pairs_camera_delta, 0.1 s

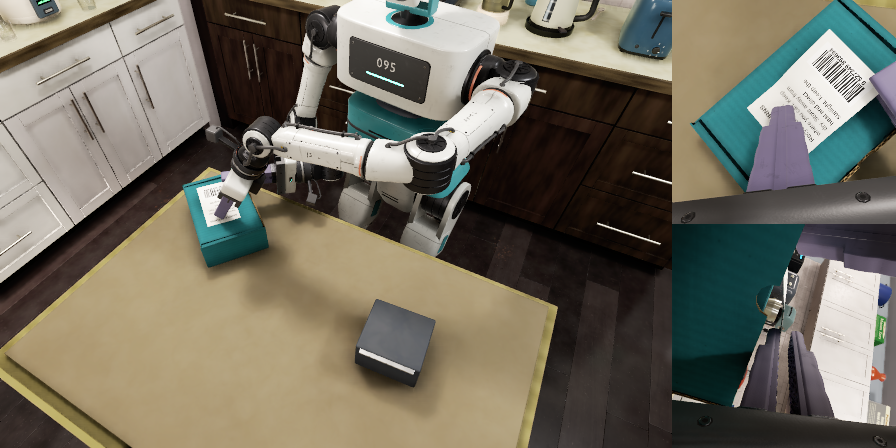R -263 -108 999, -97 14 -19, 10 -48 -87, 10. L -261 -28 943, -49 51 70, 18 -73 66, 0. Base. Camera 1632, 0 -67 -75

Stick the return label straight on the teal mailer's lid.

R: position x=+0 y=+0 z=+0 rotation rx=+0.1 ry=+0.1 rz=-0.1 grip=+5 | L: position x=+0 y=+4 z=+3 rotation rx=+0.0 ry=+0.3 rz=-0.2 | base forward=+0 left=+0 turn_left=+0.0
